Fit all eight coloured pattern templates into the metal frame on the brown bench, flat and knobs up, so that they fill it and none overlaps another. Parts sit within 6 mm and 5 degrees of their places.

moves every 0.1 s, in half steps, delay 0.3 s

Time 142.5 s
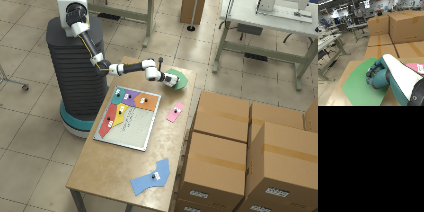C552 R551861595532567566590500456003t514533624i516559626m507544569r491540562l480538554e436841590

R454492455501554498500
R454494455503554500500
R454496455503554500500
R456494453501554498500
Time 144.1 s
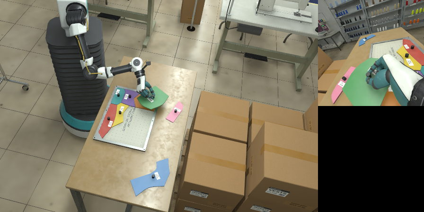C552 R515859550569563466455501411003t514533624i516559626m507544569r491540562l480538554e416853590

R460502455499554502500
R461502453499554502500
R464504453500554500500
R466508457498550499500
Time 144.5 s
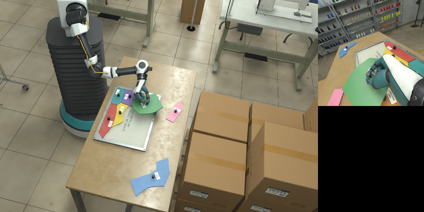C552 R506861539550564442423502436003t514533624i516559626m507544569r491540562l480538554e424851593

R469512462498544499500
R476516473500532500500
R483520483500520500500
R490518494500510500500
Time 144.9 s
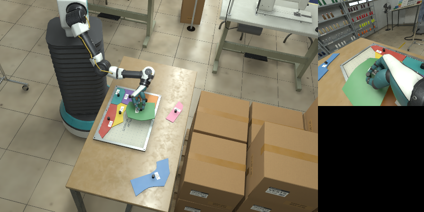C552 R498863528525563426405501469003t514533624i516559626m507544569r491540562l480538554e434846594

R496510499
R497502503
hold
R497496503
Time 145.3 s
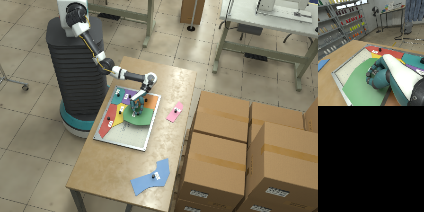C552 R495868525515563424402501482003t514533624i516559626m507544569r491540562l480538554e440843595

hold
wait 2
R500498503500504494500
R502502504499508492500
R502508504500506494500
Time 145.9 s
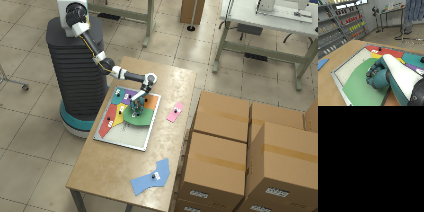C552 R495868525515563424402501482003t514533624i516559626m507544569r491540562l480538554e440843596

R500510503501502498500
R496508502
R496504502
R496500505
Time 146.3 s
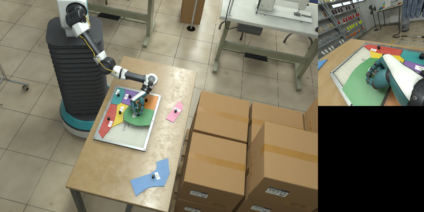C552 R495870525515562423401505485003t514533624i516559626m507544569r491540562l480538554e442842597

R496496507
R494496510
R494496510
R495498506503500500500
